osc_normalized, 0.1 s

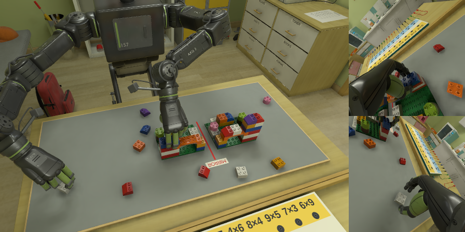R 635 -343 64, -1 -1 -100, 65 76 -2, 48, tips 15 15 124, 23 79 126, 6 78 126, -10 40 66, -21 39 59. L 613 5 95, 2 -1 -100, -100 2 -2, 25, tips 15 -28 124, 23 -68 125, 7 -69 125, -10 -43 56, -22 -42 51. Base. Camera 1051 -123 673, -66 22 -71, 31 95 1

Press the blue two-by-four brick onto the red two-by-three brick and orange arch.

[0.000, 0.000, 0.000, 0.000, 0.000, 0.000, -0.01, 0.000, 0.000, 0.000, 0.000, 0.000, 0.000, 0.000, 0.000, 0.000, 0.000, 0.000, 0.000, 0.000, 0.000, 0.000, -0.006, 0.005, -0.014, 0.000, 0.000, 0.000, 0.79, 0.000, 0.000, 0.000, 0.000, 0.000, 0.000, 0.000, 0.000, 0.000, 0.000, 0.000, 0.000, 0.000, 0.000, 0.000, 0.000, 0.000, 0.000]
